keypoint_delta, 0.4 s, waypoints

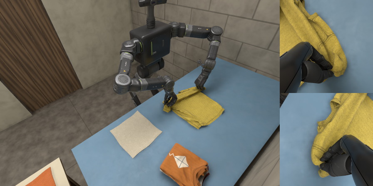R 119 861 775, -39 90 -20, 79 44 42, 0, tips 15 37 125, 21 51 126, 4 49 125, -12 47 122, -28 49 109. L 427 871 944, 40 90 16, 84 -43 34, 0, tips 14 -37 126, 20 -50 125, 4 -50 125, -12 -47 121, -28 -49 109. Base. Camera 1712, -6 69 72, 100 9 0

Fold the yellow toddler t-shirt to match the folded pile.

R506514506500501499500501499t502521492i499488495m501496497r500500500l501500500 L496513493503499501503499501t503478492i499510496m500504498r500500500l500500500 B500500500
